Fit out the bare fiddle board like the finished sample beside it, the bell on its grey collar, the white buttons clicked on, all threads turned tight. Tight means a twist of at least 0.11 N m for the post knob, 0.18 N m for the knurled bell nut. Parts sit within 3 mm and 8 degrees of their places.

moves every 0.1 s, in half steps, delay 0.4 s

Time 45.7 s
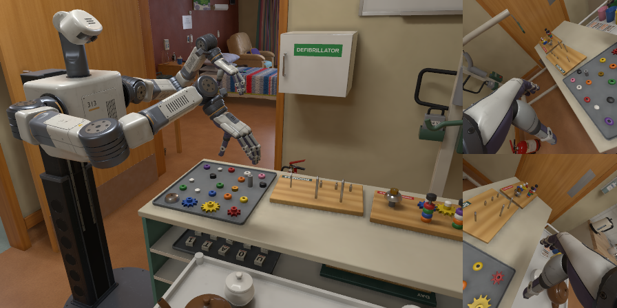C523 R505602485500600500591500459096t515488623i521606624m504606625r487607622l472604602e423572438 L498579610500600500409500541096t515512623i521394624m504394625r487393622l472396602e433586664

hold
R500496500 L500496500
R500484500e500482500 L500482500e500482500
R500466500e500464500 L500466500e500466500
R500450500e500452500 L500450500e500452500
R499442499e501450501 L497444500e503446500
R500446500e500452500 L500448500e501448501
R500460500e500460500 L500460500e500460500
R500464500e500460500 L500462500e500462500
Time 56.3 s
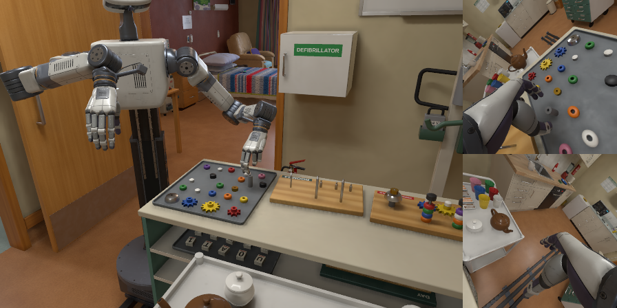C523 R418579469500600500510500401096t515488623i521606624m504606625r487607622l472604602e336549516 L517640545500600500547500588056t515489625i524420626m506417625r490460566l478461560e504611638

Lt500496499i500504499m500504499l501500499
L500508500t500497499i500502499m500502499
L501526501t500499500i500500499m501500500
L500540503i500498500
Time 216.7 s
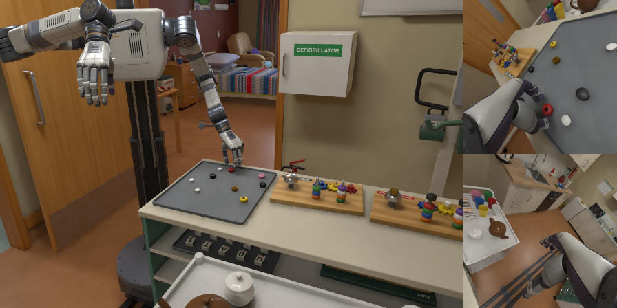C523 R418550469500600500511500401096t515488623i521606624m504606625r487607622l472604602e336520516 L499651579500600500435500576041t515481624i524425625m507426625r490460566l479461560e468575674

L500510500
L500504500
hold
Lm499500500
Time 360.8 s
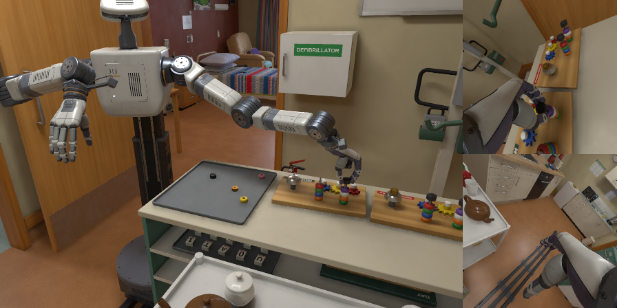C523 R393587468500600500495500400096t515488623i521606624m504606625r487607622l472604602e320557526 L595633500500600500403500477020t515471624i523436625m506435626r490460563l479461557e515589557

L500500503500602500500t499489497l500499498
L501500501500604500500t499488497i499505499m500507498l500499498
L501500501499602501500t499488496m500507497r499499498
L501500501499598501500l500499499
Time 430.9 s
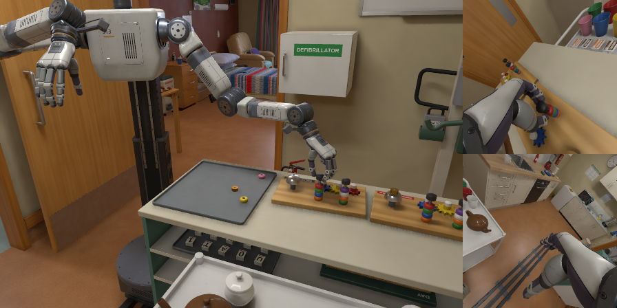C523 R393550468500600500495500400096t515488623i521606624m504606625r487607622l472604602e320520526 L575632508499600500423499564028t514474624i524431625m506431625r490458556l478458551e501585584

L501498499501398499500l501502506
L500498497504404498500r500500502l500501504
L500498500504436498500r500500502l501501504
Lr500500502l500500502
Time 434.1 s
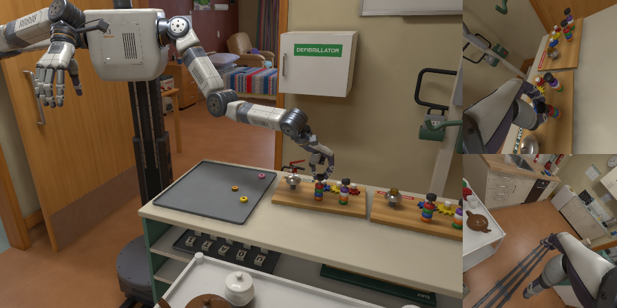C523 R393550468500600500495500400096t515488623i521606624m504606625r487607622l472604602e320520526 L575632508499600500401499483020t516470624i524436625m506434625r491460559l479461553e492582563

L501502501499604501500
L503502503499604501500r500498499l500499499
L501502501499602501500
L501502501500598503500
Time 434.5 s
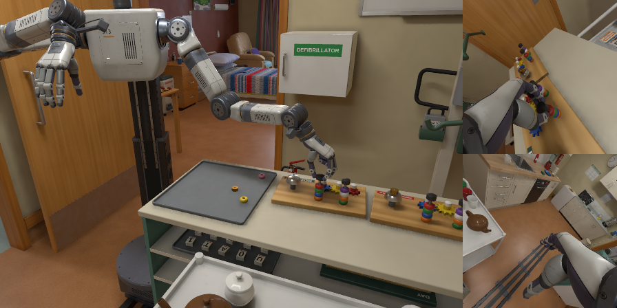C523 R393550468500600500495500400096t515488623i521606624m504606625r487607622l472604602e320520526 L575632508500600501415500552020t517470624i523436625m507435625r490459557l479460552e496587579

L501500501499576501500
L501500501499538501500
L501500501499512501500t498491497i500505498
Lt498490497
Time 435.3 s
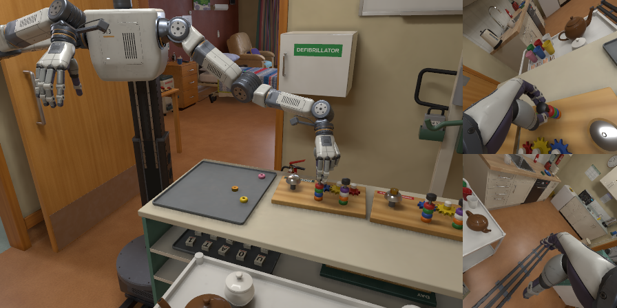C523 R393550468500600500495500400096t515488623i521606624m504606625r487607622l472604602e320520526 L575632508500600500505500600020t516470624i524436625m507435625r490457556l478458550e515569579

L500502500503452500500t500503500i500497500m500497500e471546531
L500502500501420501500m500497500
L500502500500402500500
L499500499500398500500i500499500e441556508
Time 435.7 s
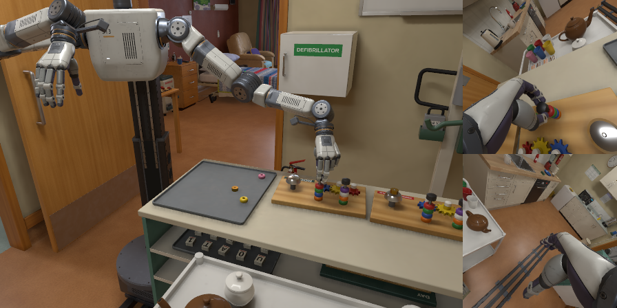C523 R393550468500600500495500400096t515488623i521606624m504606625r487607622l472604602e320520526 L575632508500600499504501600021t516471624i524435625m507434625r490457556l478458550e515569579

L497500497500396500500t500501500i500499500r500501502l500501501
L497500497500398500500
L498500496501396499500t500501500r500503503l501502505
L500500497501398499500r500502503
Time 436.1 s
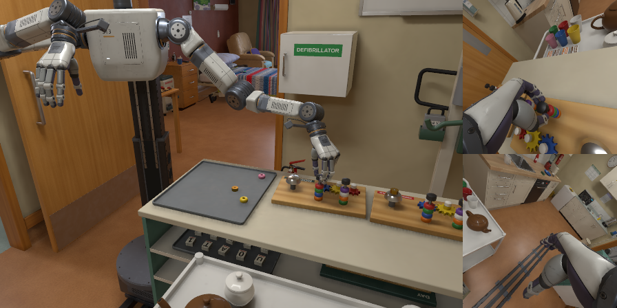C523 R393550468500600500495500400096t515488623i521606624m504606625r487607622l472604602e320520526 L575632508500600501458499591027t516474624i524433625m507431625r490457556l478458550e508580586

L500500497503396500500t500501500r500501506l500501503
L500500497501398501500l500500502
L498500496501400501500i500499500r500500504l500500502
L500500497503404500500
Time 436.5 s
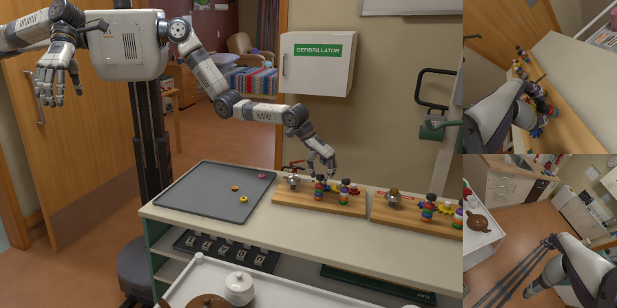C523 R393550468500600500495500400096t515488623i521606624m504606625r487607622l472604602e320520526 L575632508499600500409500541028t515474624i524432625m507431625r490459558l478460552e496587579

L499498499503436500500r500500502l500500502
L499498499503474500500
L499500501l500500502
hold
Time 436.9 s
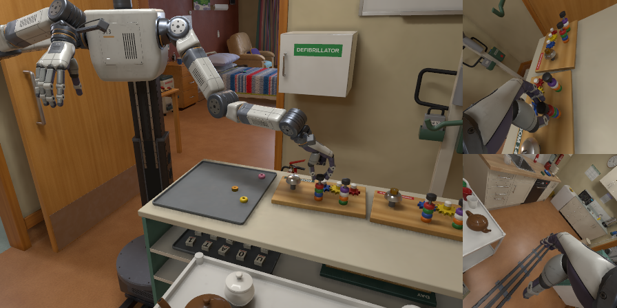C523 R393550468500600500495500400096t515488623i521606624m504606625r487607622l472604602e320520526 L575633508500600499404499471029t515475624i524431625m507431625r490460564l478460556e493580561

hold
hold
Lt500496500i500505500m500505500
hold
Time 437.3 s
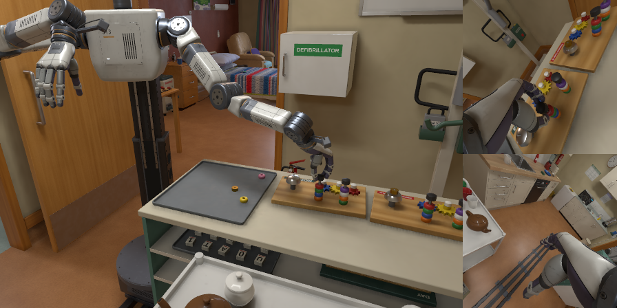C523 R393550468500600500495500400096t515488623i521606624m504606625r487607622l472604602e320520526 L575632508500600500416500446029t515475624i524431625m507431625r490460566l478461558e496571553

Lt500496500i500506500m500506500
Lt500499500i500505500m500501500
Lt500496499i499502499m499503499
Lt500491498i499503499m499505498r500500498l501500498
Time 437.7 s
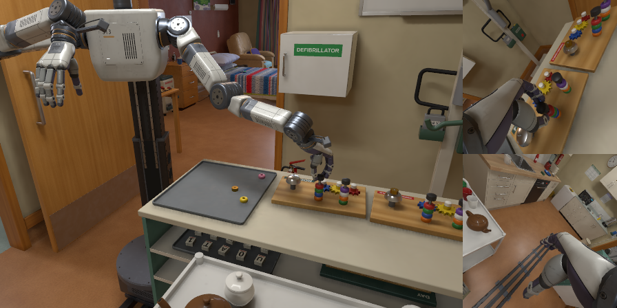C523 R393550468500600500495500400096t515488623i521606624m504606625r487607622l472604602e320520526 L575632508500600500416500446028t515475624i524431626m507432626r490460566l478461559e496571553

Lt500489497i499504498m499505497r500500497
Lt500492498i499503499m500504498l501499497
L499498499500504500500t500492498i499505499m500505498r500500497
L499498499499532501500r500500497l500500498
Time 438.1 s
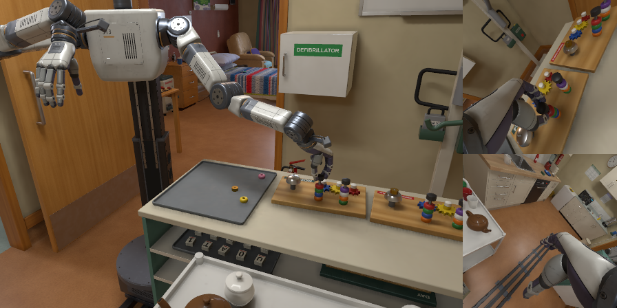C523 R393550468500600500495500400096t515488623i521606624m504606625r487607622l472604602e320520526 L575632508500600500416500446022t516472624i524436626m506435626r490460566l478461559e496571553

L497500500499566501500l500500498
L499500501499590499500r500500497l500500498
L499500501499598499500
L499500501500604500500t500491498i500506498m500506498r500499497l500499498
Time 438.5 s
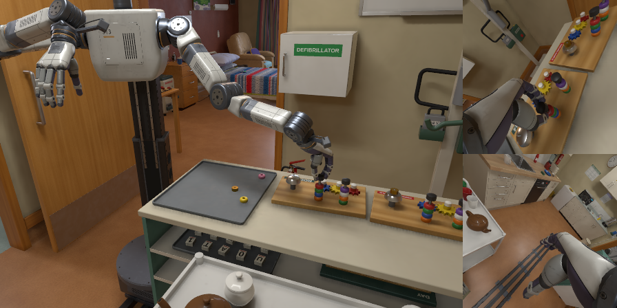C523 R393550468500600500495500400096t515488623i521606624m504606625r487607622l472604602e320520526 L575632507500600500415500448021t515471624i523436625m506435625r490460562l479460556e496571553

L499500501500604500500t500489497m500507498l500499498e530520588
L499500501500604500500t500488497i499507498l500499498
L499500501499604501500r499499499l500499498
L500500500499604501500r499499499
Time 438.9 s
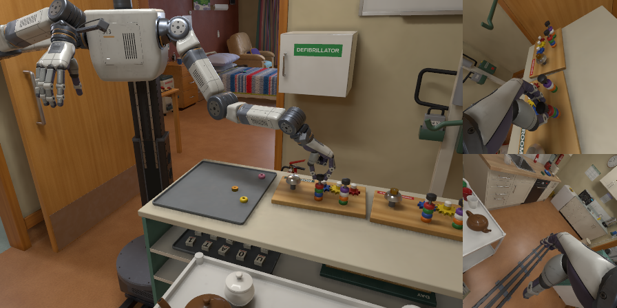C523 R393550468500600500495500400096t515488623i521606624m504606625r487607622l472604602e320520526 L575632508500600500400500508020t515471624i523436626m506435625r490460559l479460554e492584567

L501500501499604501500
L501500501499600501500
L501500501499598501500t501488497r500498499
L501498501499580501500
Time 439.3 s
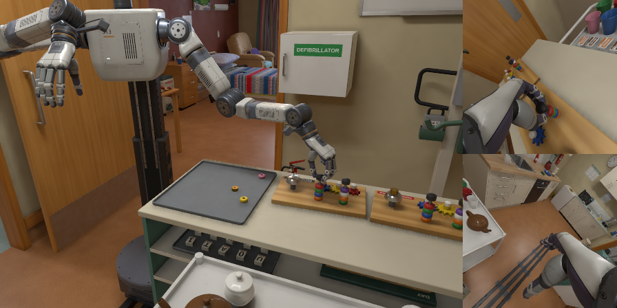C523 R393550468500600500495500400096t515488623i521606624m504606625r487607622l472604602e320520526 L575632508500600501431499573020t515471624i524436625m506435626r490459557l478458551e500585583

L500498500497544500500
L500498500t500490498i499505499m500506498
Lt500492498i500503499m500504498
Lt500491498
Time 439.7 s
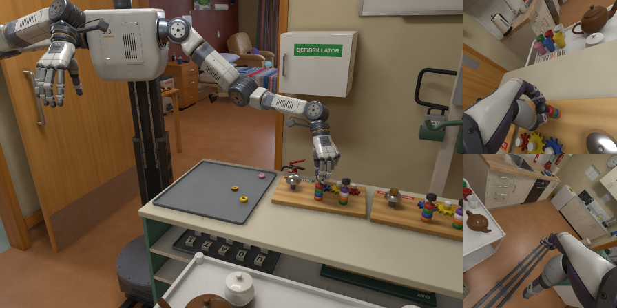C523 R393550468500600500495500400096t515488623i521606624m504606625r487607622l472604602e320520526 L575632508500600501493499600020t515471624i523437625m506436626r490457556l478458551e512574583

Li500504499
hold
hold
hold
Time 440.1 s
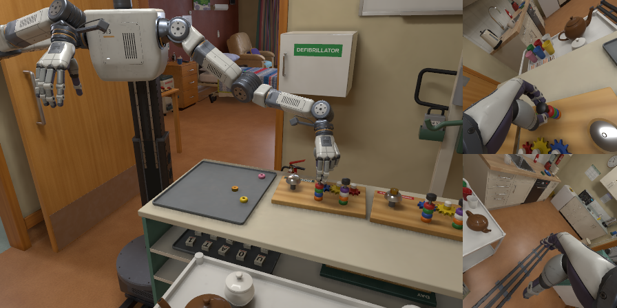C523 R393550468500600500495500400096t515488623i521606624m504606625r487607622l472604602e320520526 L575632508500600500505500600020t515471624i524436625m506436625r490457556l478458551e515569579

hold
L500498500500494500500t500495499i499502499m500503499
L500498500500484500500t500499500i500501500m500501500
L500498500501452501500t500502500i500498500m500498500e473544532
L499500501501420501500t500504500i500496500m500496500
L496500502500402500500i500496500m500496500
L497500500500398500500i500497500e441554508
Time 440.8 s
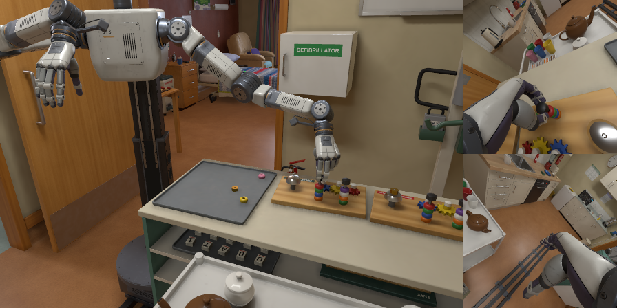C523 R393550468500600500495500400096t515488623i521606624m504606625r487607622l472604602e320520526 L575632508500600500502500600021t515472624i524436625m506435625r490457556l478458551e515570580

L500500497500398500500
L500502497500396500500i500498500r500502503l500502503
R500502497 L500502497501396499500i500499500r500501503
L498502496501396499500r500502506l501502506
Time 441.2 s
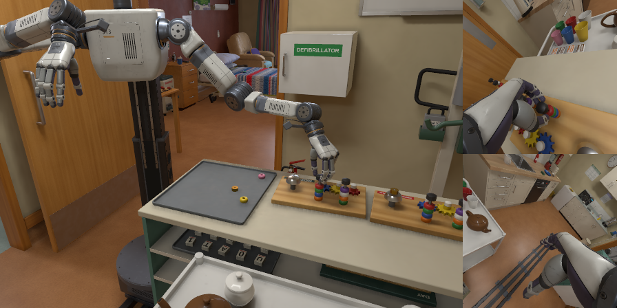C523 R393550468500600500495500400096t515488623i521606624m504606625r487607622l472604602e320520526 L575632508500600500450500587029t515475625i524432626m506431626r490457556l478458551e508580587

L498500496501398501500r500501503l500500504
L499500499501398501500r500500502l501500503
L499500499503400500500r500502503l500500502
L500500497503406500500
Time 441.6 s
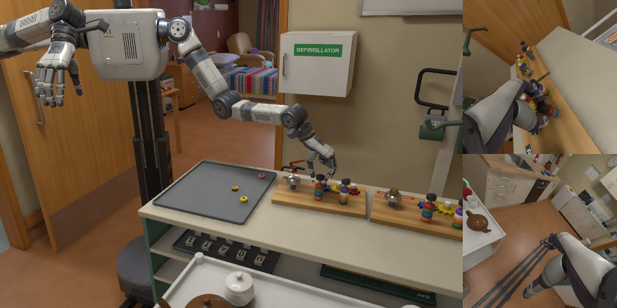C523 R393550468500600500495500400096t515488623i521606624m504606625r487607622l472604602e320520526 L575632508500600499405500532030t515476625i524431626m506431626r490458558l478460553e496587579

L500500497503436500500r500501503l500500502
Lr500500502
L497500503501494501500
Lr500499501l501501501
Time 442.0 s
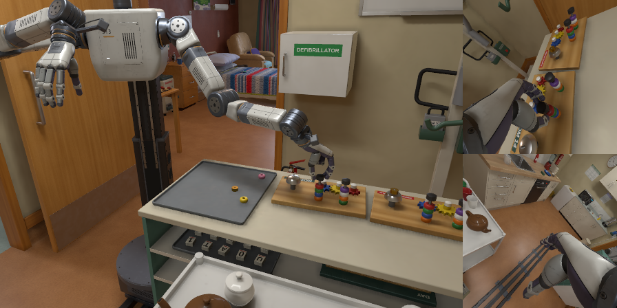C523 R393550468500600500495500400096t515488623i521606624m504606625r487607622l472604602e320520526 L575632508500600499407500463030t515476625i524431626m506431626r490460563l478460557e493580561

hold
Lt500494500i500506500m500506500
hold
Li499506500m500506500
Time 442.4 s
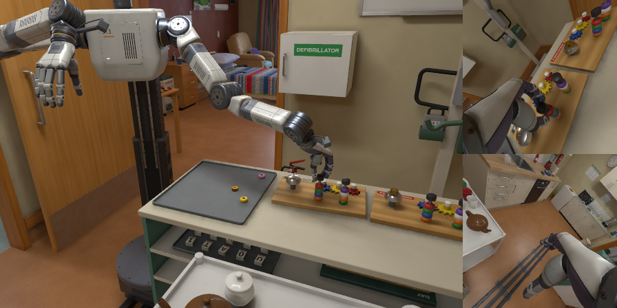C523 R393550468500600500495500400096t515488623i521606624m504606625r487607622l472604602e320520526 L575632508500600500416500445030t515476625i524431626m506431626r490460565l478460559e496571553

Lt500500499i499502499m500502499
Lt500495498i499504498m500504498l500500499
Lt501489497i499506498m500505497r500500497l500500498
Lt501486496i499508498m500507497l501500497
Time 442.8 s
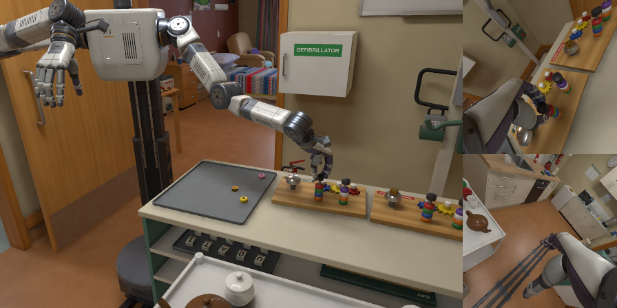C523 R393550467500600500495500400096t515488623i521606624m504606625r487607622l472604602e320520526 L575632508500600500416500445022t515472625i524434626m506435626r490460566l479461560e496571553

Lt501487497r500500497
Lr500500497l501499497
L499500499500502500500r500500497
L499500499500520500500l500500498
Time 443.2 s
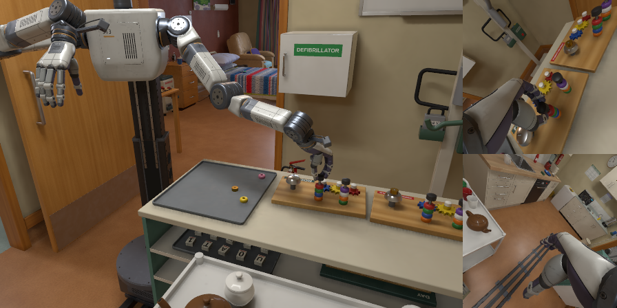C523 R393550468500600500495500400096t515488623i521606624m504606625r487607622l472604602e320520526 L575632508500600500416500445021t515471624i524435625m507436625r490460564l479461558e496571553

L499500499499552501500r500500497l500500498
L500500500499582501500
L500500500500598500500m499507498r500499497l500499498
L499500501499602499500e506548593
L499500501499604499500
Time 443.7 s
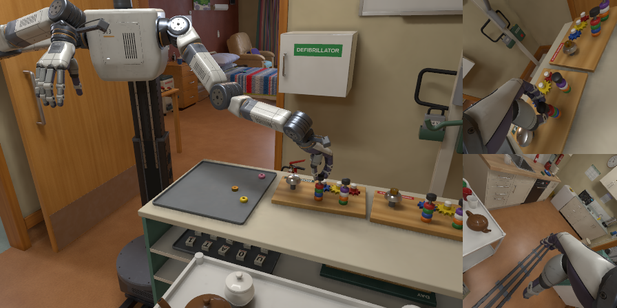C523 R393550468500600500495500400096t515488623i521606624m504606625r487607622l472604602e320520526 L575632508500600500414500449020t515470624i524435625m507436625r490460560l479460555e495573555

L500502500500604500500t502488497r499499499l500499499
L500502500500604500500
L500500500499604501500
L497502500499604501500m500506498r500499499l500499499
